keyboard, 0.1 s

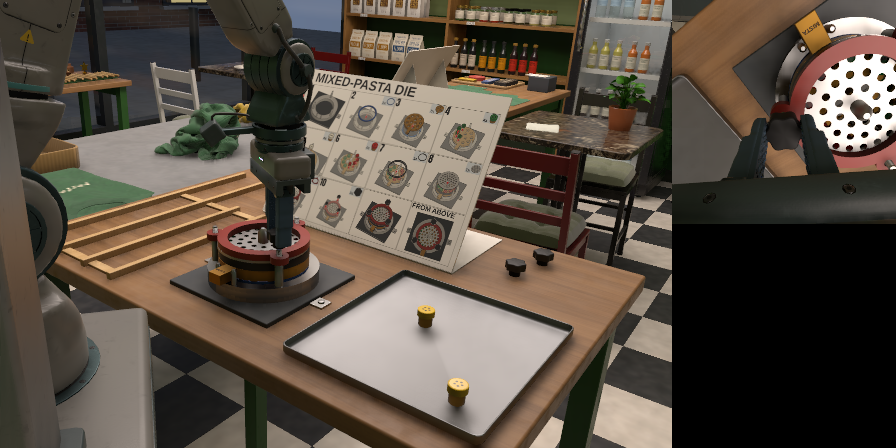R -67 328 803, 0 100 1, -41 -1 91, 28. Base. Camera 437, 1 36 93, 100 -3 0

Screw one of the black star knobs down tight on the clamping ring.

> f3 x27
